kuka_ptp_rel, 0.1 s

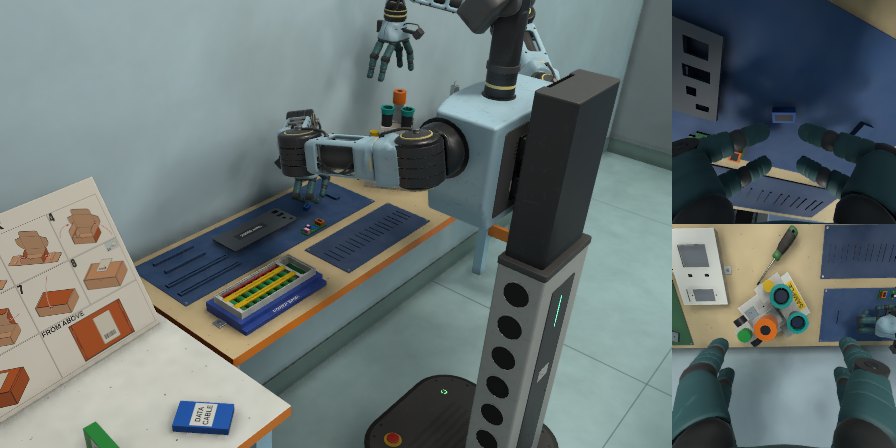R joints 123 45 -106 82 -68 101 126, 511 -257 317, 0 0 -100, 0 100 0, 112, tips 19 -66 131, 19 66 131, -19 66 131, -19 -66 131. L joints 78 13 -93 64 -89 83 -19, 511 40 22, -16 -6 -99, 36 -93 0, 23, tips 18 20 109, 19 -20 109, -19 -20 109, -19 20 109. Torso joints 633. Base. Camera -564 1216 901, 56 -66 -51, -75 -66 3

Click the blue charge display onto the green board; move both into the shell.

L: PTP_REL {A1 -0.41, A2 -0.23, A3 -0.16, A4 -0.38, A5 -0.21, A6 -0.39, A7 -0.13}
L: GRIP(23.6)
